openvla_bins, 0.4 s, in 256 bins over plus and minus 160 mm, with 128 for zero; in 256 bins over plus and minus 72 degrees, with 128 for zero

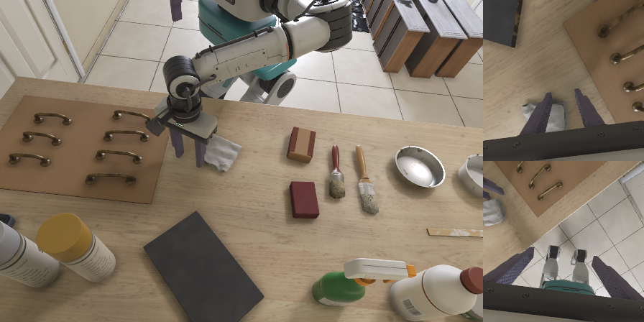R -203 -402 749, -8 55 83, -65 -66 38, 128. L -132 -11 761, -9 55 83, -89 -41 18, 50. Camera 666, 8 -55 -83

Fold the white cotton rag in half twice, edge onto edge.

128 128 128 128 128 128 255 127 135 139 128 128 128 68
